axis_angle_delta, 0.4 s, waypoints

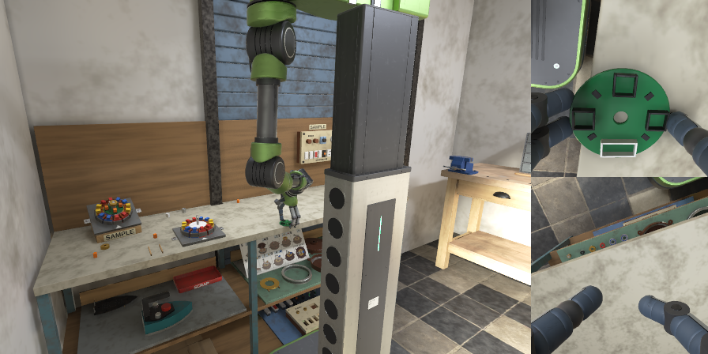R 267 -479 297, 0 0 -100, 24 97 1, 66, tips 0 -21 146, 12 104 128, -12 21 147. L 326 -8 11, 9 1 -100, 99 9 9, 66, tips 0 43 145, 12 -40 147, -12 -40 147. Base. Camera -701 689 519, 85 -48 -23, -50 -87 -1

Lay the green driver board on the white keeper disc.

right position: 0.0 0.0 0.0; gripper: 6.6; thumb: 0.0 0.0 0.0; index: 0.0 0.0 0.0; middle: 0.0 0.0 0.0
left position: -0.1 0.0 1.6; rotation: 0.02 1.00 0.01 0.4; gripper: 5.1; thumb: 0.0 -0.7 -0.1; index: 0.0 0.4 -0.1; middle: 0.0 0.4 -0.1
base: 0.0 0.0 0.0
